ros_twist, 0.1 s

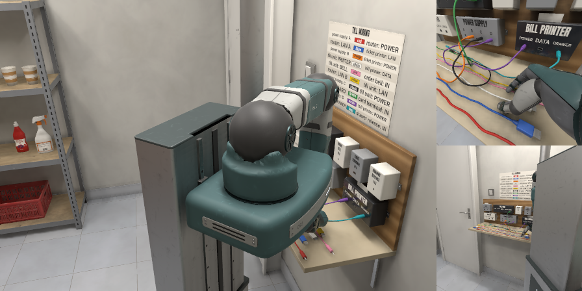R -10 464 895, -51 36 -79, 58 82 0, 17, tips 15 23 125, 15 67 126, 7 44 74. Base. Camera 341 -522 1664, -53 74 -41, 82 57 -3

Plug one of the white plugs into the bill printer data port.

twist: {linear: {x: 0.002, y: 0.005, z: 0.001}, angular: {x: 0.00, y: 0.00, z: 0.00}}
gripper: {position: 0.019}
thumb: {thumb_x: 0.003, thumb_y: 0.012, thumb_z: 0.000}
index: {index_x: 0.000, index_y: 0.000, index_z: 0.000}
middle: {middle_x: 0.000, middle_y: 0.000, middle_z: 0.000}
cmd_vel: {linear: {x: 0.000, y: 0.000}, angular: {z: 0.00}}
